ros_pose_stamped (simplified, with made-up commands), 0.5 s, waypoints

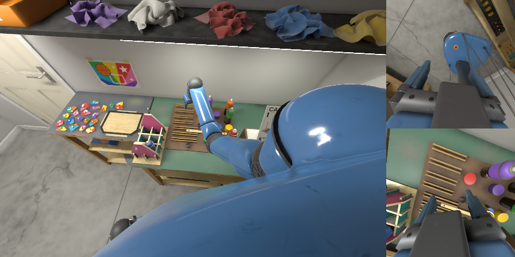R 646 -303 1048, 27 -2 -96, -6 -100 1, 70. L 174 224 883, 0 0 -100, 5 -100 0, 94. Base. Head -28 58. Camera 97 -24 1741, 47 -25 -85, -47 -88 1
right_pose: {position: {x: 0.6457, y: -0.3028, z: 1.0480}, orientation: {x: 0.990, y: -0.028, z: 0.136, w: 0.007}}
right_gripper: {position: 0.0703}
left_pose: {position: {x: 0.1745, y: 0.2240, z: 0.8832}, orientation: {x: 1.000, y: 0.024, z: -0.002, w: 0.002}}
left_gripper: {position: 0.0940}
base: {forward: 0.0000, left: 0.0000, turn_left: 0.000}
head: {pan: -0.487, tilt: 1.012}

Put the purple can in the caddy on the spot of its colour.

right_pose: {position: {x: 0.6424, y: -0.3078, z: 1.0486}, orientation: {x: 0.990, y: -0.029, z: 0.137, w: 0.005}}
left_pose: {position: {x: 0.1715, y: 0.2199, z: 0.8849}, orientation: {x: 1.000, y: 0.025, z: -0.001, w: 0.000}}
base: {forward: 0.0083, left: 0.0080, turn_left: -0.021}
head: {pan: -0.489, tilt: 1.011}
